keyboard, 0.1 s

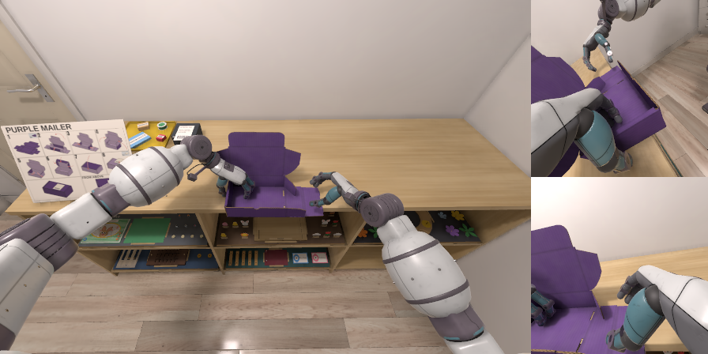R 185 637 493, -66 72 22, 19 -12 97, 70, tips 22 13 153, 30 103 154, 6 103 154. L -122 687 526, -3 100 1, -100 -3 0, 66, tips 21 -15 154, 30 -100 154, 6 -102 154. Base. Head 0 48. Camera 711, 0 74 67, 100 0 0

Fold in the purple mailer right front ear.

R> a2 f2 s15 i1 e3 j1 x1 L> z8
